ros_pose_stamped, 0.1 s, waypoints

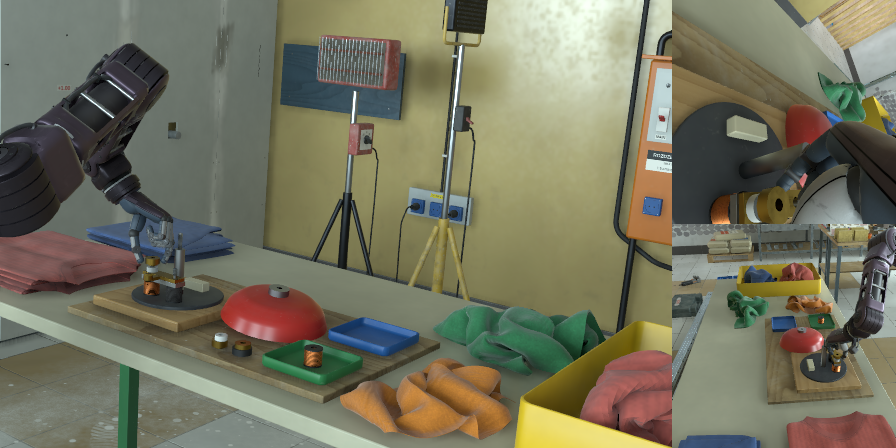R 502 5 105, -18 -19 -97, 70 -71 0, 17, tips 13 19 104, 12 60 105, 6 37 62, -8 34 55, -18 33 50. Base. Camera -644 -1061 505, 84 51 -20, 53 -84 7
pose: {position: {x: 0.5024, y: 0.0050, z: 0.1049}, orientation: {x: 0.917, y: 0.375, z: -0.121, w: 0.052}}
gripper: {position: 0.0167}
thumb: {thumb_x: 0.0127, thumb_y: 0.0188, thumb_z: 0.1042}
index: {index_x: 0.0124, index_y: 0.0596, index_z: 0.1052}
middle: {middle_x: 0.0056, middle_y: 0.0367, middle_z: 0.0620}
ring: {ring_x: -0.0084, ring_y: 0.0341, ring_z: 0.0553}
little: {little_x: -0.0175, little_y: 0.0331, little_z: 0.0501}
base: {forward: 0.0000, left: 0.0000, turn_left: 0.000}

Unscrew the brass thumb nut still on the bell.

pose: {position: {x: 0.5028, y: 0.0044, z: 0.1049}, orientation: {x: 0.912, y: 0.388, z: -0.121, w: 0.053}}
gripper: {position: 0.0113}
thumb: {thumb_x: 0.0127, thumb_y: 0.0229, thumb_z: 0.1042}
index: {index_x: 0.0124, index_y: 0.0547, index_z: 0.1052}
middle: {middle_x: 0.0056, middle_y: 0.0365, middle_z: 0.0620}
ring: {ring_x: -0.0085, ring_y: 0.0343, ring_z: 0.0539}
little: {little_x: -0.0178, little_y: 0.0329, little_z: 0.0496}
base: {forward: 0.0003, left: 0.0000, turn_left: 0.000}
